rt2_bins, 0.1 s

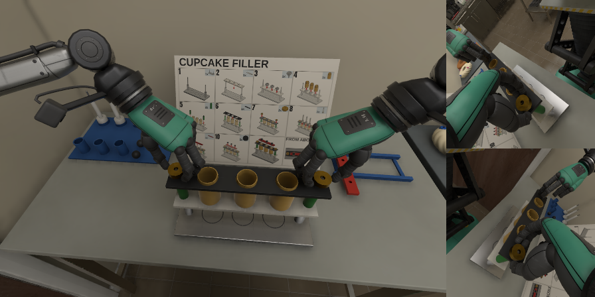R 372 -115 993, -1 -1 -100, -19 98 0, 34, tips 14 22 124, 23 71 125, 6 71 125, -10 41 59, -22 41 53. L 345 154 993, -1 0 -100, 23 97 0, 34, tips 15 -23 124, 24 -71 125, 7 -72 125, -10 -41 59, -21 -40 54. Base. Head 11 43. Camera 124 15 1322, 65 14 -75, 19 -98 -2

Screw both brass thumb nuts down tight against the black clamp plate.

0 128 128 128 128 128 167 162 128 128 128 128 128 128 128 128 128 128 128 128 128 128 128 127 128 128 128 128 166 161 128 128 128 128 128 128 128 128 128 128 128 128 128 128 128 128 128 128 128 128
